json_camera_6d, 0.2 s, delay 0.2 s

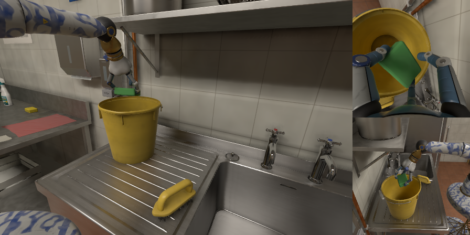R -215 -140 748, 9 61 79, 94 -32 14, 77, tips 0 -57 147, 20 12 147, -50 31 147. Camera 1356, 3 -94 -33
{"arm": {"position": [-0.215, -0.140, 0.748], "rotation": [-0.334, -0.725, 0.602, 0.938, -0.317, 0.139], "gripper": 0.077, "thumb": [0.000, -0.057, 0.147], "index": [0.020, 0.012, 0.147], "middle": [-0.050, 0.031, 0.147]}}

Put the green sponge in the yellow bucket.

{"arm": {"position": [-0.215, -0.109, 0.757], "rotation": [-0.332, -0.730, 0.597, 0.939, -0.313, 0.139], "gripper": 0.062, "thumb": [0.000, -0.054, 0.147], "index": [0.020, 0.012, 0.146], "middle": [-0.047, 0.027, 0.147]}}
